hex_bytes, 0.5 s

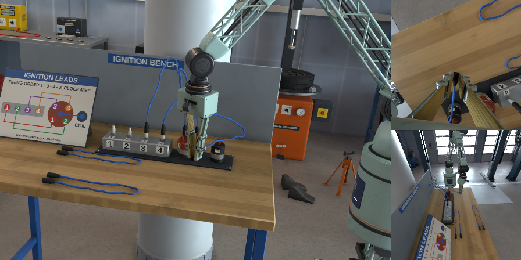R 42 588 1394, 3 100 9, -79 -3 61, 17. Base. Camera 692, 2 34 94, 100 -7 0

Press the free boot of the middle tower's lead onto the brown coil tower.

6768096A6776393733FFF800800800
